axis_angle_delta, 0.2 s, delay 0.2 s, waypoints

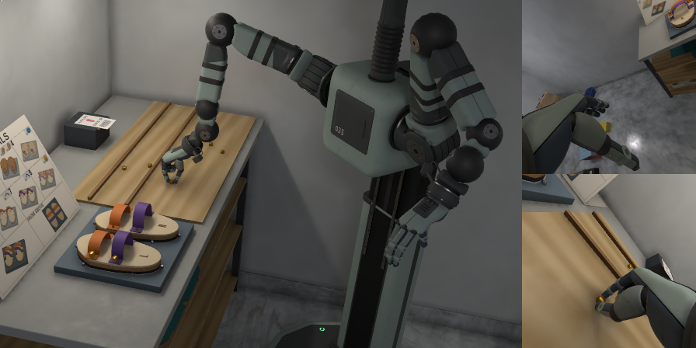R 389 -455 22, 0 0 -100, 71 -70 0, 2, tips 13 29 105, 13 50 106, 6 37 57, -8 34 52. L 327 416 297, -1 -1 -100, -100 -1 1, 81, tips 13 10 103, 18 -89 104, 3 -90 105, -11 -90 102. Base. Camera 1247 1149 1051, -52 -71 -48, -83 55 9

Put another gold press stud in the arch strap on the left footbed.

right position: 2.7 2.7 4.4; rotation: -0.95 0.30 0.03 0.6; gripper: 0.0; thumb: 0.1 1.1 -0.4; index: 0.2 -1.2 -0.4; middle: 0.0 0.0 -0.3; ring: 0.0 0.0 -0.3
left position: 0.0 -0.1 0.0; rotation: -1.00 0.04 0.02 0.3
base: 0.0 0.0 0.0
